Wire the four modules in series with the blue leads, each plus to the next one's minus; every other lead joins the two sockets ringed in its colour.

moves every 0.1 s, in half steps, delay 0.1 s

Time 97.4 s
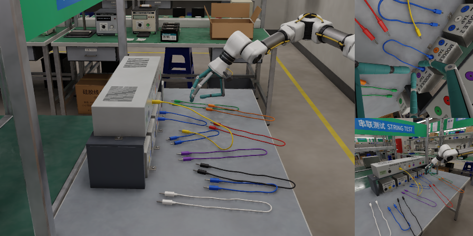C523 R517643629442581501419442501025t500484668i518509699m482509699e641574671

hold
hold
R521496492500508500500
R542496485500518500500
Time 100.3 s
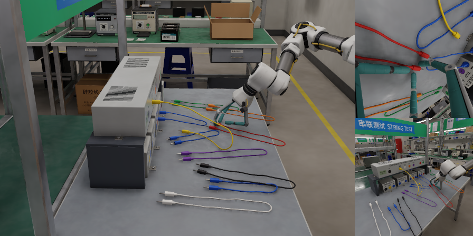C523 R544669624452582531431443544025t500484668i518509699m482509699e636585669

hold
hold
Ri488494496m512494496
hold
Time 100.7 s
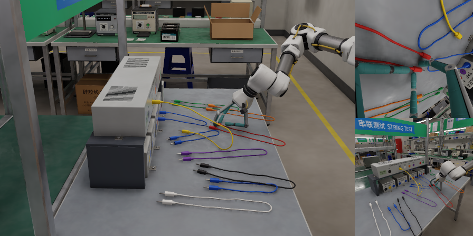C523 R544669624452582530431443544021t500484668i515508699m485508698e636585669

Ri488494496m512494496
Ri488494495m512494495
Rm512495495
Rm511497496
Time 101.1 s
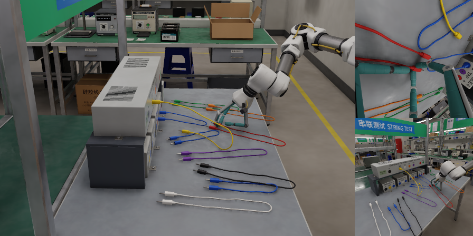C523 R544669624452582530431443544012t500484668i510504696m490503696e636585669

Ri489497496
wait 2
R502482498
R502462498
R500430500500498500500
R500402500502496500500m511499497
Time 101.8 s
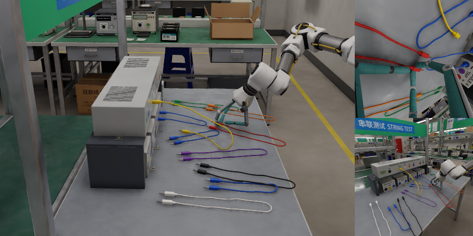C523 R544663624452582530430443544012t500484668i510503696m490503696e637584670

R500378502502490500500e535462514
R497360506502484500500e541458515
R481356522500478500500e550458518
R461366542500472500500
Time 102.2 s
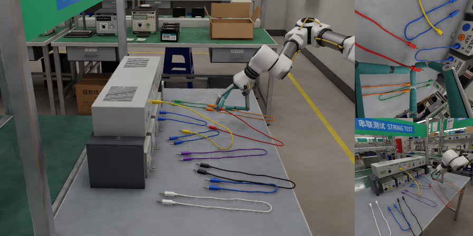C523 R543643626449582526427443538012t500484668i510503696m490503696e642578672

R434396567500470500500
R414430587500468500500
R400460602502466500500
R391482609502466500500
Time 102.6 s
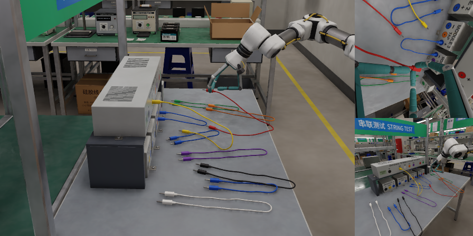C523 R531633636447583518422444527012t500484668i510503696m490503696e647575673

R389498610502466502500e485500494
R391512609502468502500e467496486
R397538597502470502500
R409568580502474502500
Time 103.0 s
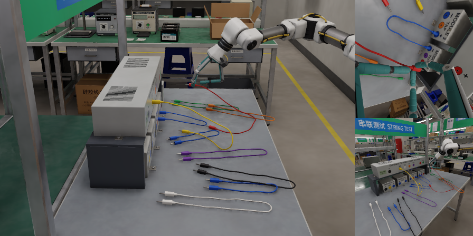C523 R514634652444583509418444513012t500484668i510503696m490503696e643575671

R428602554502478502500
R444624532502484502500
R458618515e454536481
R463600504
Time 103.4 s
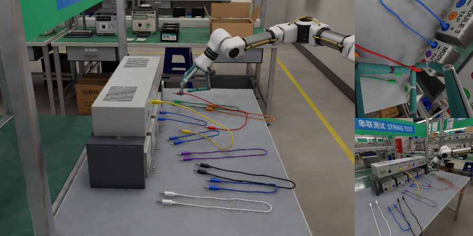C523 R503652659444582503418443504012t500484668i510503696m490503696e636580668

R466570500
R470544499
R480520498
hold
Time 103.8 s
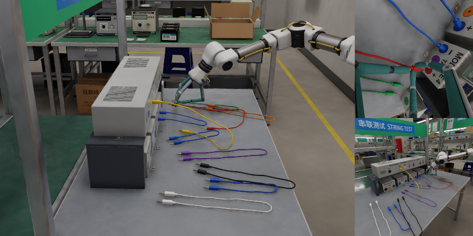C523 R498661660443582503418443503012t500484668i510503696m490503696e630582666

hold
R500498498
hold
hold
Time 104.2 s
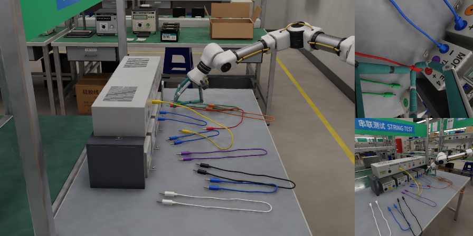C523 R497662660443582503418443503012t500484668i510503696m490503696e630583665

hold
hold
R492496497
R482494498500498500500
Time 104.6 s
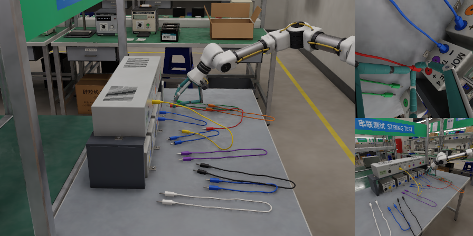C523 R497662660443582503418443503012t500484668i510503696m490503696e629583665

R474494497
R474494497500498498500
R478496498
R482496498
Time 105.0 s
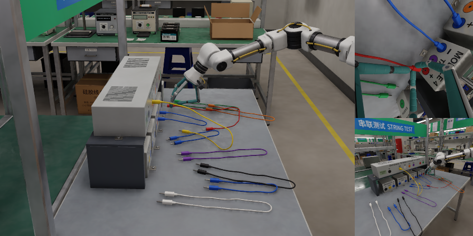C523 R493661660444582502418443503012t500484668i510503696m490503696e625583662

R484496498
R484496498
hold
hold
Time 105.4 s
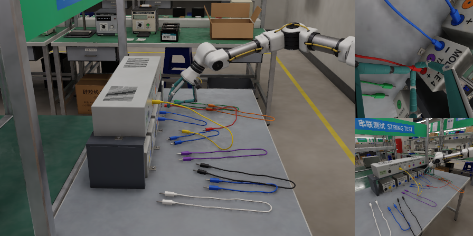C523 R490661660444583502417444503012t500484668i511502696m490502696e622583660

R498496498
hold
hold
hold
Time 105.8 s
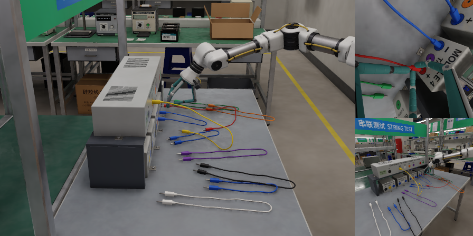C523 R490661660444583503417444503011t500484668i510502696m490502696e622583660

Ri482494494m517494494
Ri474490488m526490488
hold
Ri475495489m525495489
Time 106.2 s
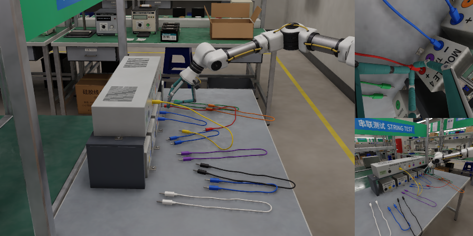C523 R489661660444583502417444503011t500484668i510497695m491497695e622583660

Ri475497489m524498489
hold
Rm524498490
hold
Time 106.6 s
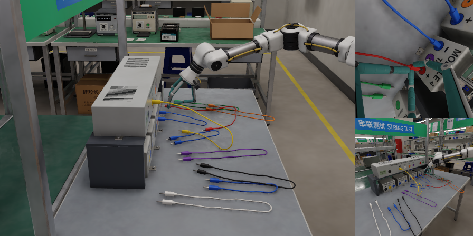C523 R490661660444583503417444503011t500484668i510497695m491497694e622583660

hold
R498494500
R492492499
R482492500
R474492499
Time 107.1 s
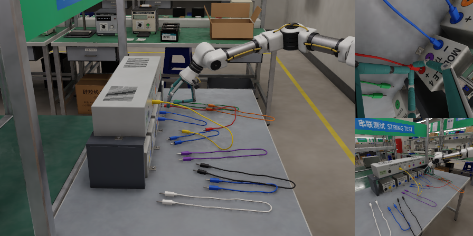C523 R488661660444583503417444503012t500484668i510496694m491496694e621583659

R466490498
R464490498e456504463
R472494497e465500468
Re474502477
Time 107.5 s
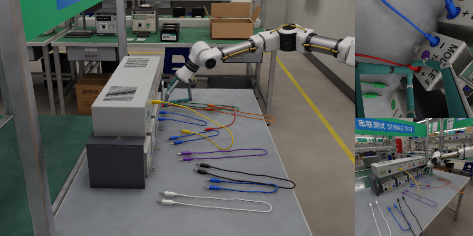C523 R485660660444583502417444503016t500484668i510490692m492490692e617583656

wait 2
R490496497
hold
R494496497
R504500496
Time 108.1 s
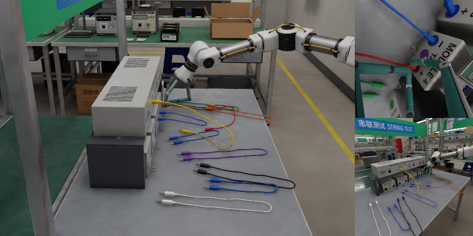C523 R484660660444583503417444503018t500484668i510488691m492489692e616583655

R517502496
R517502496
R513502495
hold
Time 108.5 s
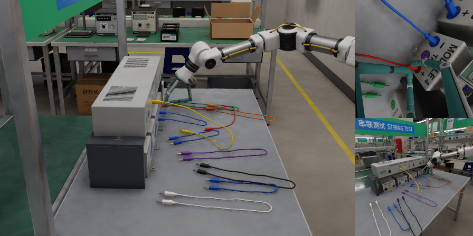C523 R486661660444583503417444503013t500484668i509493693m491494694e618583657

R504498496
hold
hold
Ri511506502m491505500
Ri516509501m488507498
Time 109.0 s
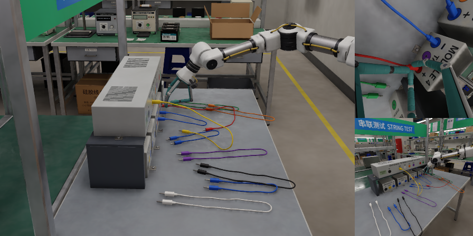C523 R486661660444583503417444503012t500484668i510494693m491496694e618583657

Ri515508500m489506496
Ri513509502m489508501
Ri500507503m498506505
Ri494505504m505504505
